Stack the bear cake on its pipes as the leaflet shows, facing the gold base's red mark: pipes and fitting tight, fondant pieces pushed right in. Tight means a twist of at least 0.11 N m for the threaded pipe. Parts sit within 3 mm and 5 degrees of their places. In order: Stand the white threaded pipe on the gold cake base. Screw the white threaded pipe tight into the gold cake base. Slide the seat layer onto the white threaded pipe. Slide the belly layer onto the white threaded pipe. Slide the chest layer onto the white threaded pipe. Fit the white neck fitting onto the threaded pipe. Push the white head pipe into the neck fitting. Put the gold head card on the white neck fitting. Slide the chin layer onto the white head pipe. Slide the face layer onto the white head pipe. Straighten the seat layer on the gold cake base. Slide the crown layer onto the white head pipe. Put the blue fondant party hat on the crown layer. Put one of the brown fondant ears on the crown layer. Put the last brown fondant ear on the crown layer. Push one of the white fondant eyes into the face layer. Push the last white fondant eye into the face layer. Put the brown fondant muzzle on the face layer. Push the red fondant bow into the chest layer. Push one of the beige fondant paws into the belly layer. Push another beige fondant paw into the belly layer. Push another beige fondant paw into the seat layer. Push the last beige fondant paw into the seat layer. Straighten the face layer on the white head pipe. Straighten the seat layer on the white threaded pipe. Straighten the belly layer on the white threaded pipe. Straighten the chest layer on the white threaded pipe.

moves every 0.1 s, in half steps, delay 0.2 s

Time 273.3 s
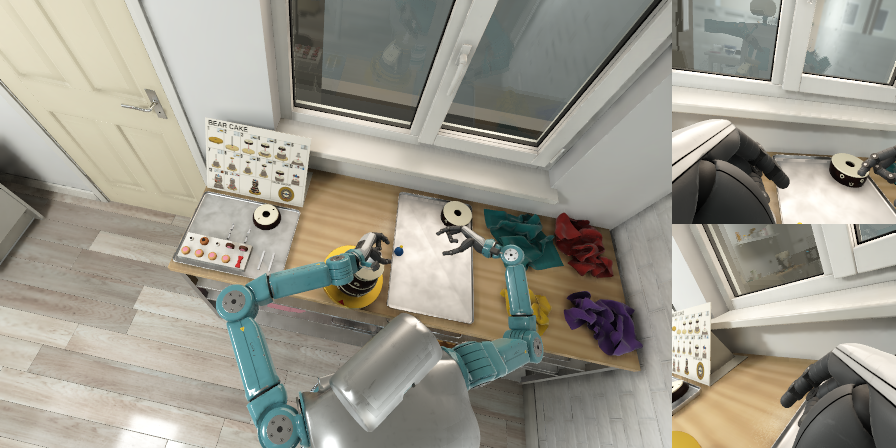C560 R617769388414549487486501599042t515508625i515585626m506544574e666767301 L562747367578563504503503400032t515485624i515421625m506456574e457725314

B498491506
Lm500501502 B498491506
B497492506
B497492505
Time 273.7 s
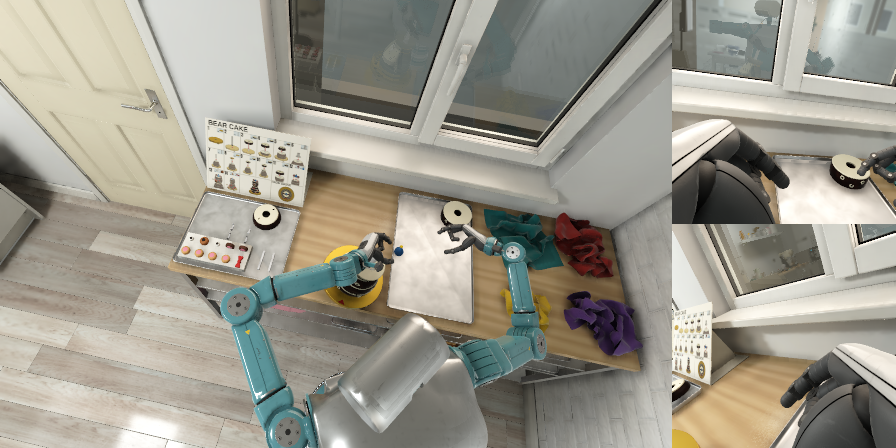C560 R619769389414549486484501599042t515508625i515585626m506544574e669767303 L563747367578563505504503400031t515485624i515421625m507457575e460725312

B498493505
B499494504
B499496503
B499497502
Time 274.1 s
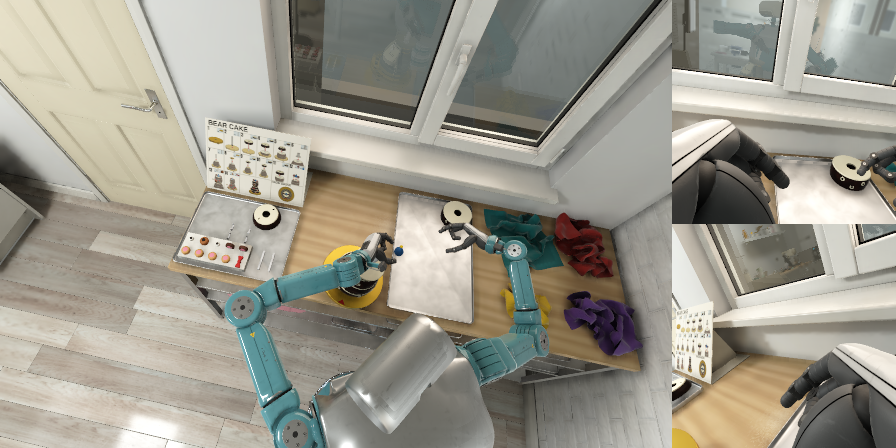C560 R620769390414549484482501598042t515508625i515585626m506544574e672767305 L565747367577563507506503400032t515485624i515421625m506456575e462725310

Lm500499498 B499498502
hold
B499495504
B496484511
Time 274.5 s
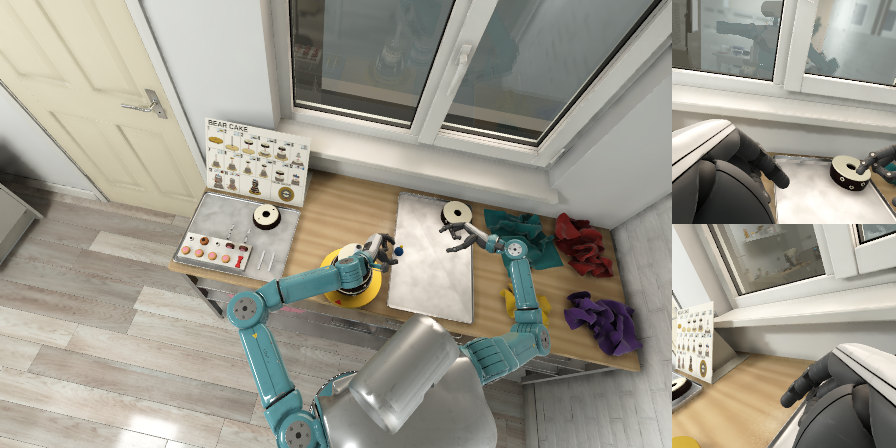C560 R620769391414549484482501598042t515508625i515585626m506544574e673767306 L566747367577563507507503400032t515485624i515421625m506456575e464726309

B492471519
B489459527
B487451533
B485445538
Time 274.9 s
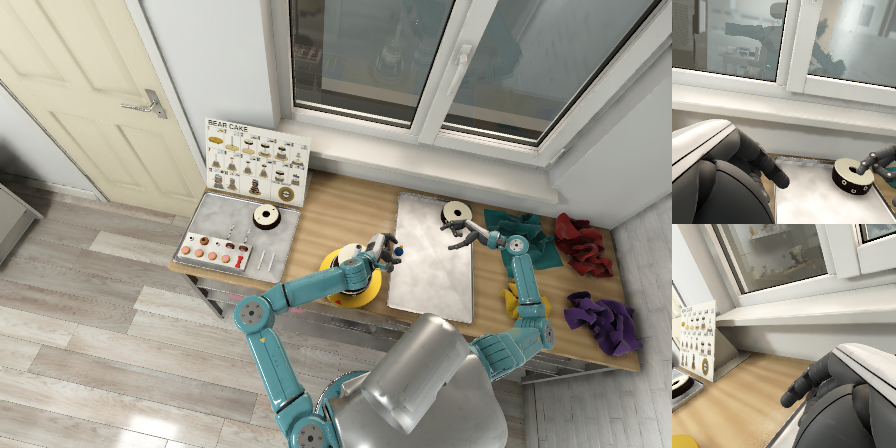C560 R623769394415549480477501597042t515508625i515585626m506544574e678767310 L570747367577563511511503401032t515485624i515421625m506456575e469726307

B485442539
B485443539
B486447537
B488453532
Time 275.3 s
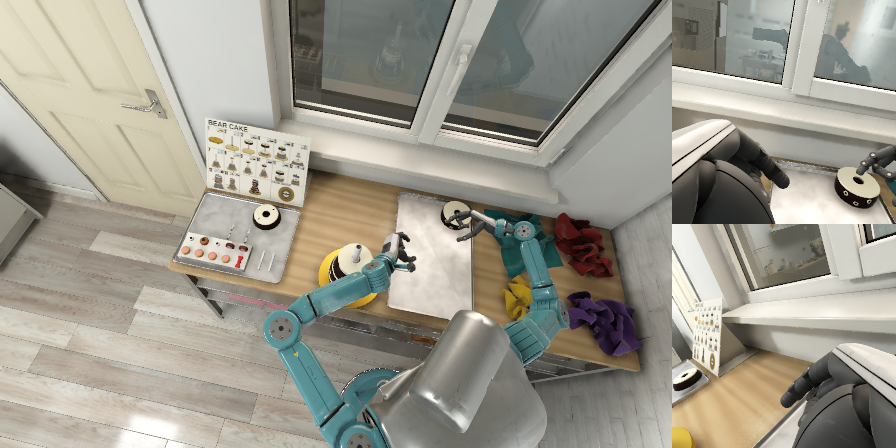C560 R632769404418549469465501594042t515508625i515585626m506544574e699767330 L583747371575563521524503403032t515485624i515421625m506456575e492726297

B490463526
B493474518
B496486509
hold
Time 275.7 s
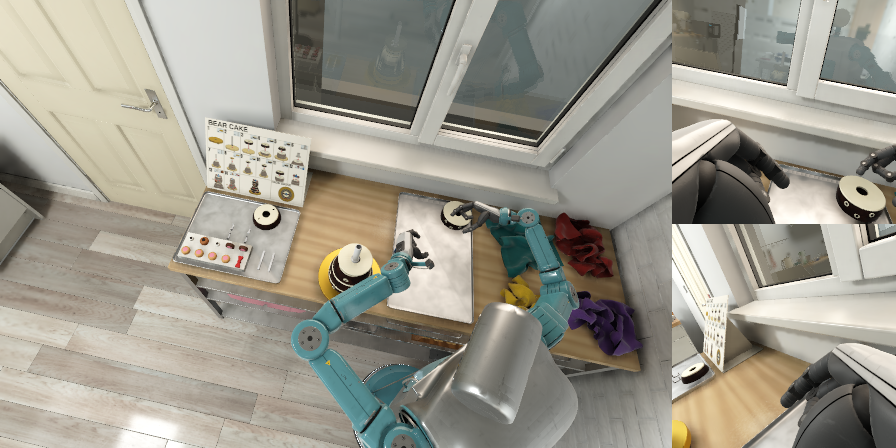C560 R636770411421548462457501590042t515508625i515585626m506544574e708767341 L590747374573563527532503405032t515485624i515421625m506456575e504726293

hold
hold
hold
hold
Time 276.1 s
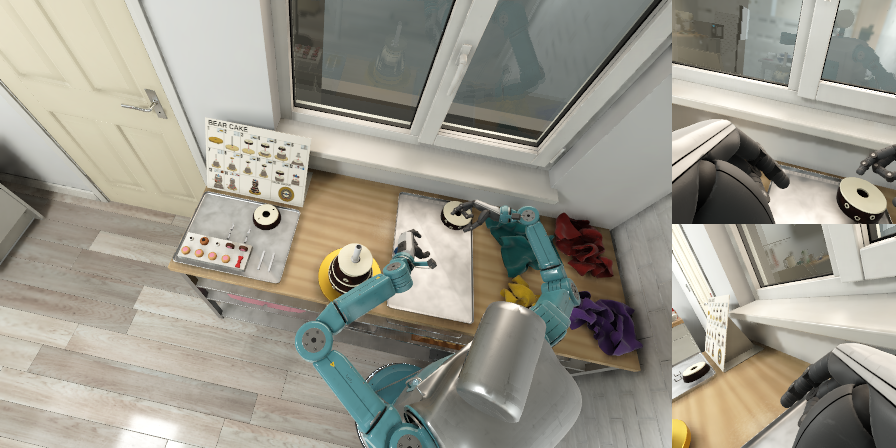C560 R636769411421549462457501590042t515508625i515585626m506544574e710767343 L590747374573563527533503406032t515485624i515421625m506456575e506726292

hold
hold
R497504509504496495500 L490518503
R494512521511490487500 L481534506
R490522541520480475500 L478546507
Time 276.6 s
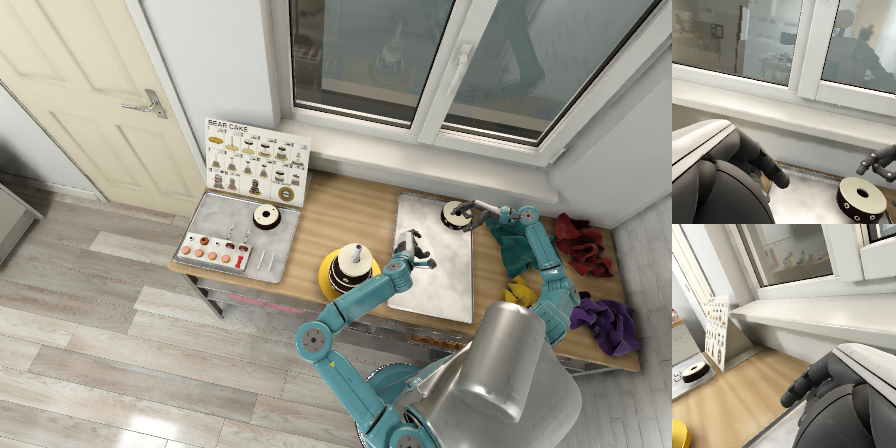C560 R636769411421549462457501590042t515508625i515585626m506544574e710767343 L591747374573563527533503406032t515485624i515421625m506456575e506726292

R491532556527470465500 L483548507
R499536561531466460500 L490532505500498500500
R507538558534466459500 L495512502
R510538555534468459500
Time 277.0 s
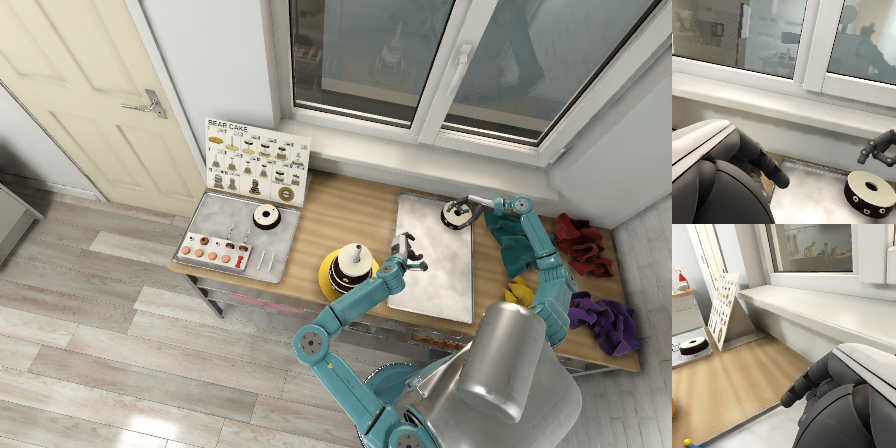C560 R635776421441569459441497581042t515508625i515585626m506544574e702759358 L587757375573563527533503406032t515485624i515421625m506456575e505733290

R511538553534468459500
R512540551534466459500
R512540549534466459500
R512540549534466459500
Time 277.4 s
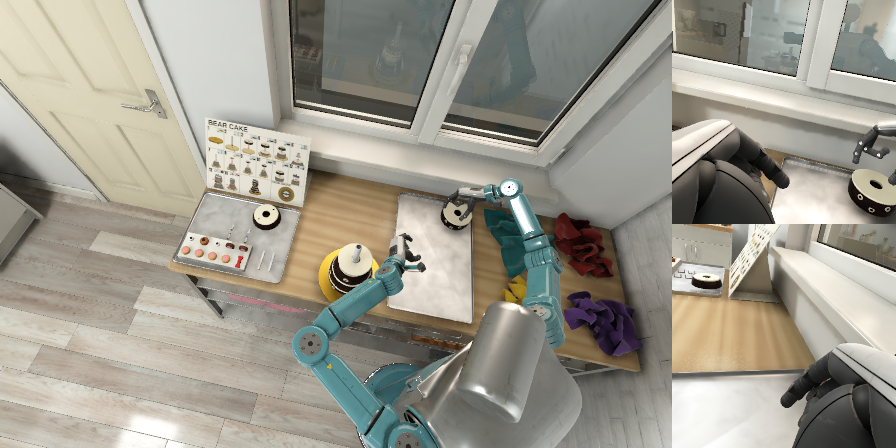C560 R639785433475591468422501563042t515508625i515585626m506544574e690754369 L586757375572563528534503406032t515485624i515421625m506456575e505733290

R511540546531468460500
R507530534523476470500
R505518521515486482500
R503508510509494493500
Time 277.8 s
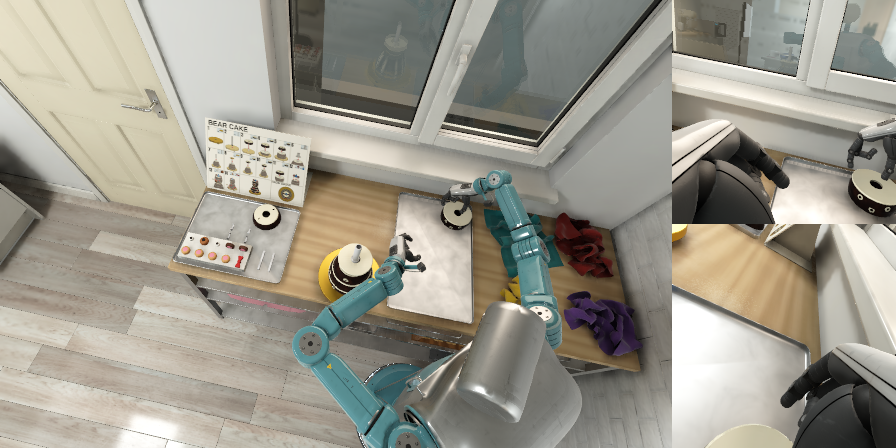C560 R642793442505599486412511546042t515508625i515585626m506544574e682752373 L586757375572563528534503406032t515485624i515421625m506456575e505733290

hold
hold
hold
hold
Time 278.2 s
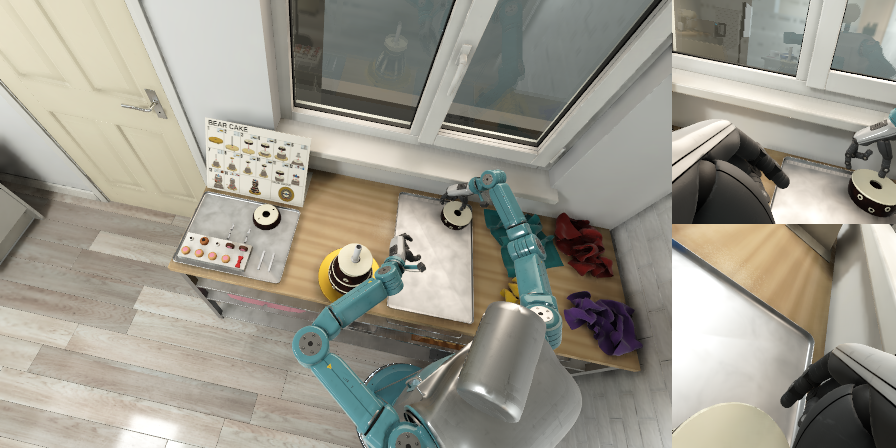C560 R643796446514599494410515541042t515508625i515585626m506544574e680751374 L586757375573563528533503406032t515485624i515421625m506456575e505733290

hold
R499500497 L498500499
hold
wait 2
R499506502
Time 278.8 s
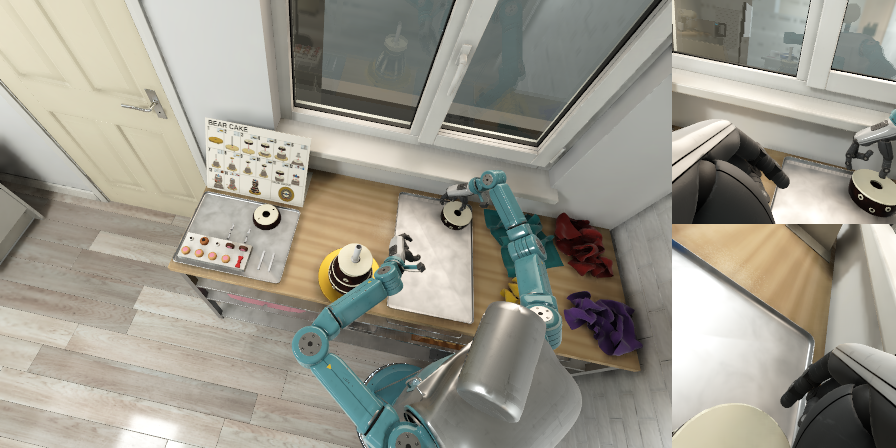C560 R643796445514599494410515541042t515508625i515585626m506544574e680752374 L586757375573563528533503406032t515485624i515421625m506456575e505733290

R499514502
R499526502
R501536503501500498500t500502500i500498500
R502540501t500507500i500496500
R500538500t500504500i500496500
